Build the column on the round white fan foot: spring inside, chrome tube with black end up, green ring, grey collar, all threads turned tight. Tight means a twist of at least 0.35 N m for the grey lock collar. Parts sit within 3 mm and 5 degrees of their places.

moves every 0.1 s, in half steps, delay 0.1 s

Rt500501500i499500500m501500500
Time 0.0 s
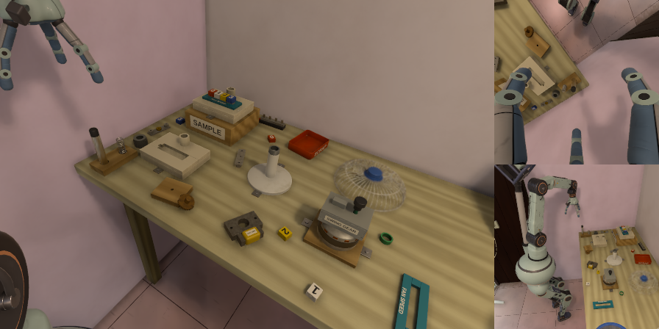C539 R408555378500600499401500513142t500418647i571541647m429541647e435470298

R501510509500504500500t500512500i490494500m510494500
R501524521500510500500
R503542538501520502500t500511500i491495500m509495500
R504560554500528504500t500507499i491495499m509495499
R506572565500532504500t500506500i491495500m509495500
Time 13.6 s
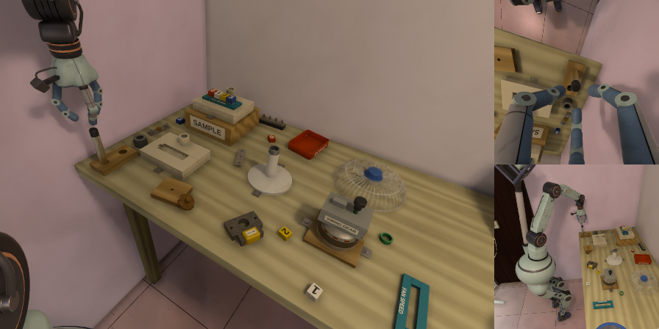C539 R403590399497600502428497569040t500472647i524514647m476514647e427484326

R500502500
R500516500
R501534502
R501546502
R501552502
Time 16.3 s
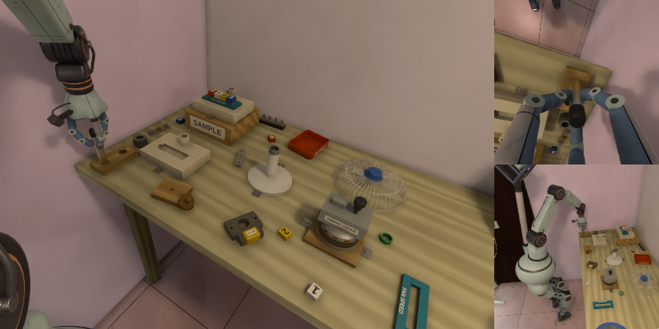C539 R403610399497600502428496569015t500484646i513508646m487508646e425492334

R500450500t500520489i475485482
R502428499
R503414498
R506400498
R523402499
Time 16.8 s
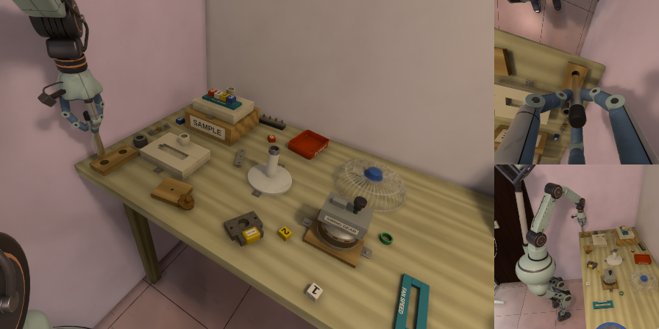C539 R403595399497600502428496569014t500485646i513508646m487508646e427486327

R552414500
R580440499
R596470498
R608488497
R609494496
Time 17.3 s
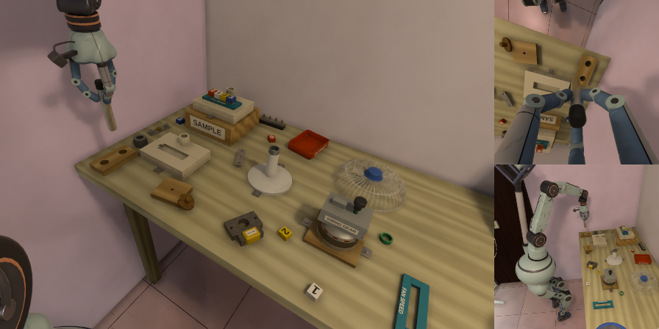C539 R419576399496600502428496569014t500485646i513508646m487508646e434479319

R608494497
R608496497
R608496497
R609496496
R608496497
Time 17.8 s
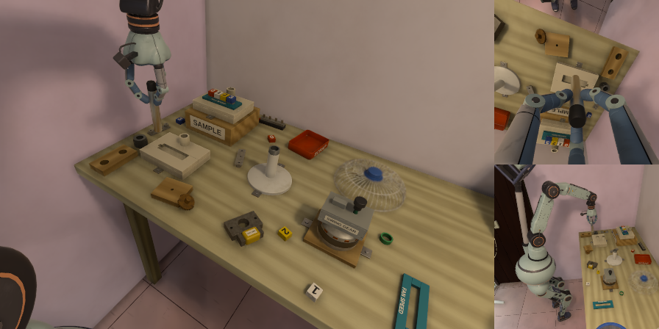C539 R449575398496600502428496569014t500485646i513508646m487508646e443478317

R608496497
R608496497
R608496497
R608496497
R609496496
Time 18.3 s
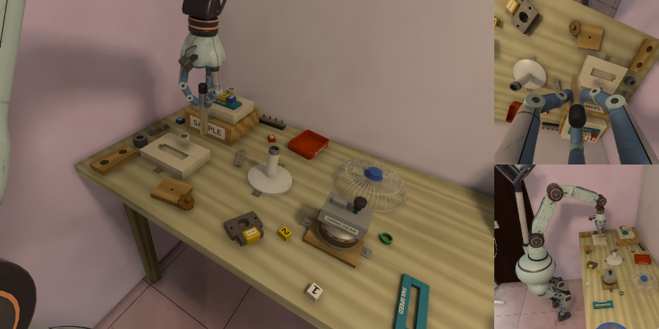C539 R478574398496600502428495569014t500485646i513508646m487508646e452481320

R609496496
R608496497
R605496497
R602496496
R586496497
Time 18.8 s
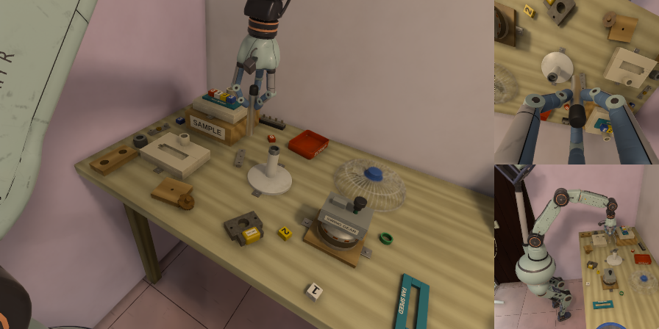C539 R508573397496600502427495569014t500485646i513508646m487508646e465488325

R564498499
R538498500
hold
hold
hold
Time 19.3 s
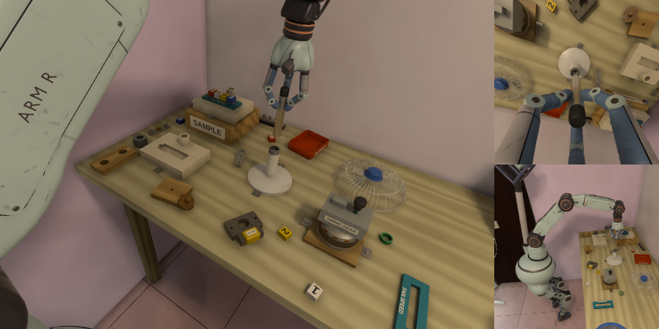C539 R523572397496600502427495569014t500485646i513508646m487508646e473494328

R500500500
R500502500
R500514500499500498500
R498528501
R498534501
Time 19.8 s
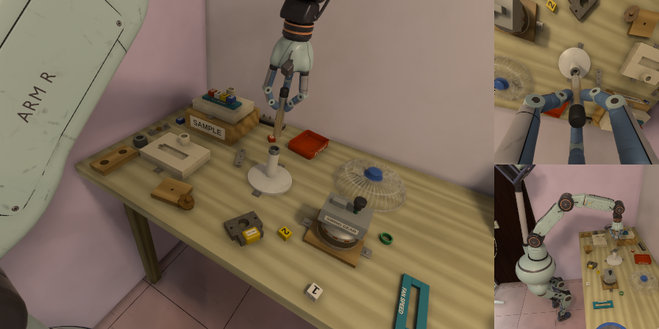C539 R523573397497600502428496569014t500485646i513508646m487508646e473494328

R498532501
R498526501
R500520500
R500516500
R500518500
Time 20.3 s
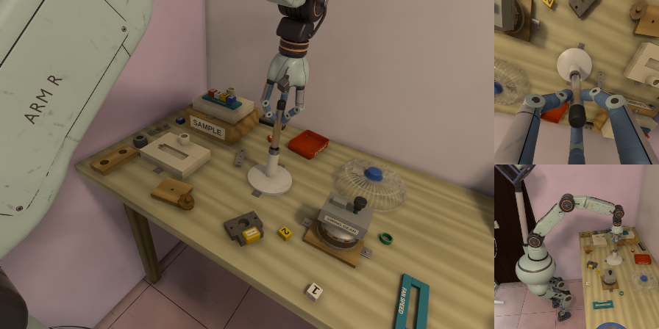C539 R522581397497600502427497569014t500485646i513508646m487508646e474496329

R500526500
R500534500
R500528500
R500518500
R500508500i476484482
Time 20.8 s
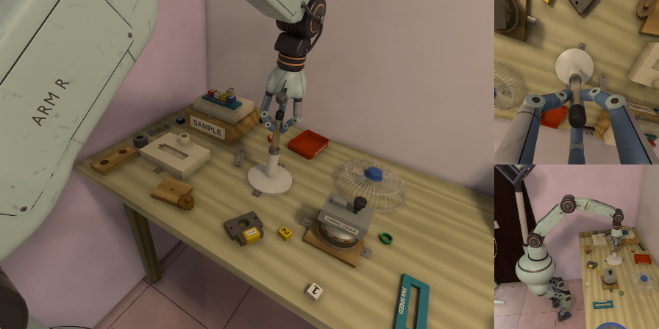C539 R522588397497600502427497569014t500485646i513508646m487508646e474498330

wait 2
R500500500t500515492i481488487m519488487
Rt500505498i493496497m507496497
Rt500499500i501501500m499500500
Rt500497500i503502500m497502500
Rt500495500i504502500m496502500
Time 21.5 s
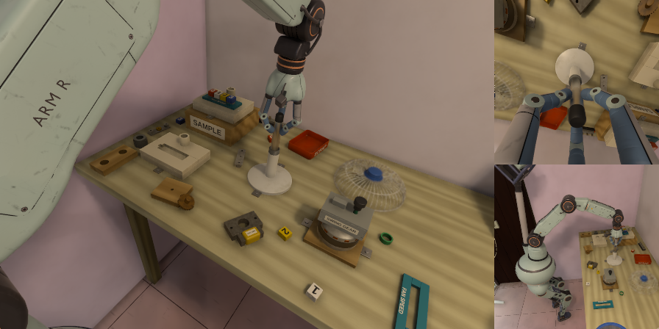C539 R522589397497600502427497569017t500483646i514508647m486508647e475498331

Rt500485500i513507500m487507500
Rt500487500m489507500
Rt500491500i509505500m492505500
Rt500498500
hold
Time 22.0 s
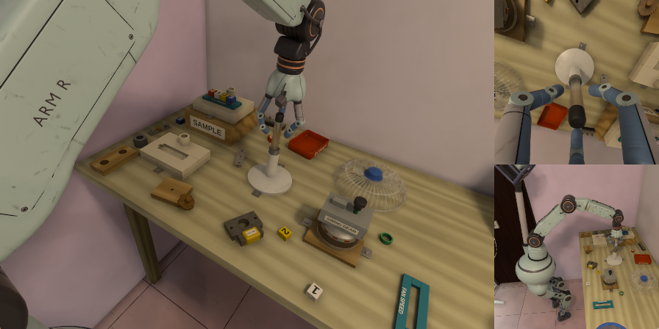C539 R522589397497600502427496569045t500469646i527515647m474515647e475498331

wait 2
R500496500
R500480500
R500460500
R500438500
R501426497
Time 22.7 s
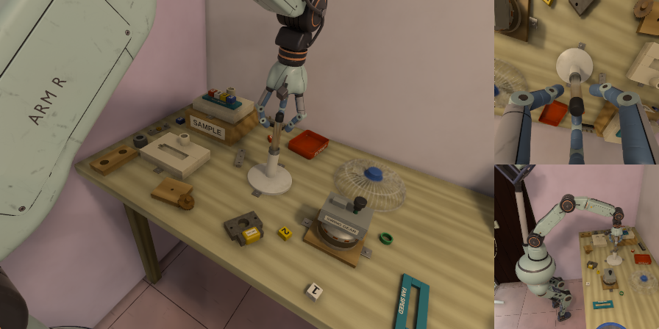C539 R522583397497600502428496569045t500469646i527515647m474515647e474497330

R512432490499496498500
R526450481499492498500
R543480470500492500500
R558508461500492500500
R570528450499490498500
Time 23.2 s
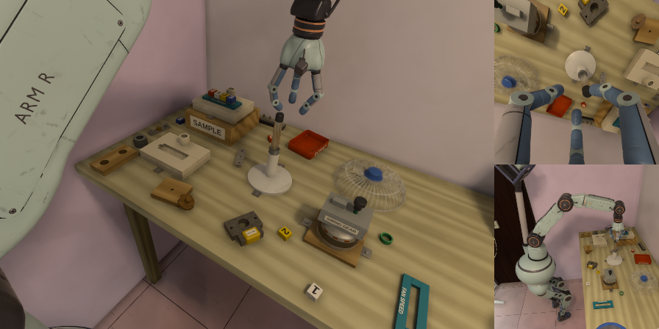C539 R529571392497600502424497565045t500469646i527515647m474515647e475494326

R579532445499488498500
R579532442499488498500
R579534442499488498500
R579534442499488498500
R580534444499488498500
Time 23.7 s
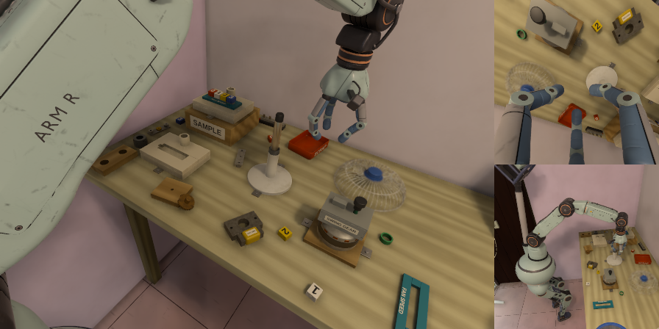C539 R550580377498600501417498556045t500469646i527515647m474515647e485498322

R582534443499488498500
R579534442499488498500
R581534441499488498500
R579536442499488498500
R576544444501488497500
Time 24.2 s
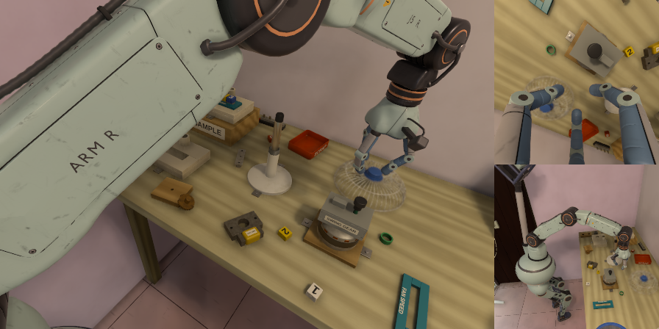C539 R572589362498600500411498546045t500469646i527515647m474515647e499507318

R572556449501488497500
R560570457499488498500
R549582466499488498500
R534586478501490497500
R520584487501492497500
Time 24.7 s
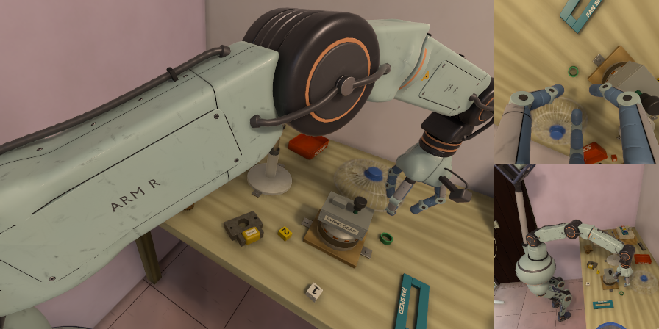C539 R589607350499600500407499536045t500469646i527515647m474515647e512523314

R508568495
R502546499
R500524500
hold
hold
